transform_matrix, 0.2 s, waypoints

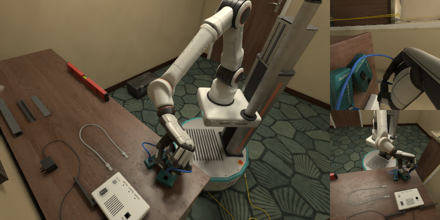R 428 552 855, 37 66 -65, -85 52 5, 0, tips 25 51 154, 26 80 157, 9 63 91, -14 60 82, -31 59 74. Camera 480 824 1402, -7 -73 -68, -100 3 7
matrix: -0.371 -0.850 0.374 0.428 -0.532 0.525 0.665 0.552 -0.761 0.047 -0.647 0.855; gripper: 0.000; thumb: 0.025 0.051 0.154; index: 0.026 0.080 0.157; middle: 0.009 0.063 0.091; ring: -0.014 0.060 0.082; little: -0.031 0.059 0.074

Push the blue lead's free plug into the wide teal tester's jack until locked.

matrix: -0.371 -0.850 0.374 0.428 -0.533 0.525 0.664 0.551 -0.760 0.047 -0.648 0.855; gripper: 0.001; thumb: 0.025 0.053 0.154; index: 0.026 0.077 0.156; middle: 0.009 0.063 0.094; ring: -0.014 0.060 0.084; little: -0.031 0.058 0.075
